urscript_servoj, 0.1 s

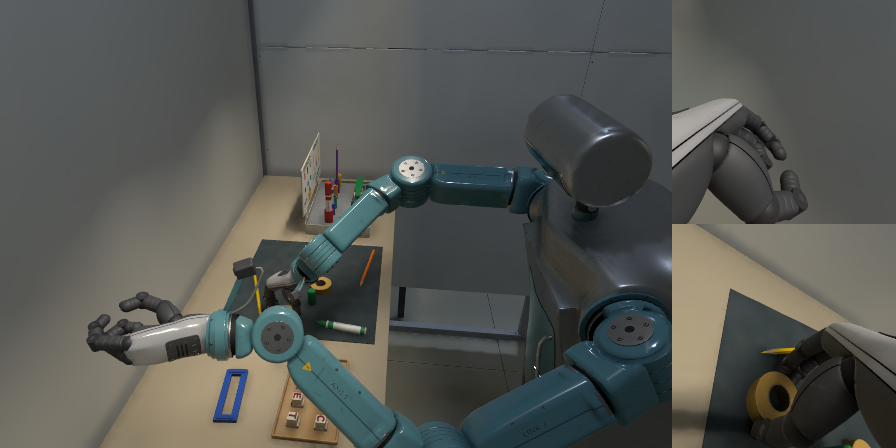R joints 109 9 -112 66 63 -72 97, 698 -105 17, 0 0 -100, 86 -51 0, 48, tips 15 12 124, 21 75 125, 4 75 125. L joints 76 24 -21 79 -4 -46 126, 816 310 357, 90 -43 6, -43 -90 2, 7, tips 18 -31 106, 18 -63 108, 6 -44 74. Torso joints 157. Base. Camera 457 770 776, 11 -86 -50, -99 -13 -1
servoj([1.8999, 0.1620, -1.9611, 1.1464, 1.0988, -1.2535, 1.6925]) # right
rq_move(127) # right
set_thumb([0.015, 0.012, 0.124]) # right
set_index([0.021, 0.075, 0.125]) # right
set_middle([0.004, 0.075, 0.125]) # right
servoj([1.3198, 0.4210, -0.3726, 1.3858, -0.0752, -0.8049, 2.2042]) # left
rq_move(237) # left
set_thumb([0.018, -0.031, 0.106]) # left
set_index([0.018, -0.063, 0.108]) # left
set_middle([0.006, -0.044, 0.074]) # left
set_torso([0.157])
set_base([0.000, 0.000, 0.0000])

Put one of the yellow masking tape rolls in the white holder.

servoj([1.9116, 0.1665, -1.9534, 1.1548, 1.1047, -1.2646, 1.6866]) # right
rq_move(166) # right
set_thumb([0.016, 0.029, 0.122]) # right
set_index([0.021, 0.065, 0.123]) # right
set_middle([0.004, 0.068, 0.123]) # right
rq_move(236) # left
set_thumb([0.018, -0.031, 0.107]) # left
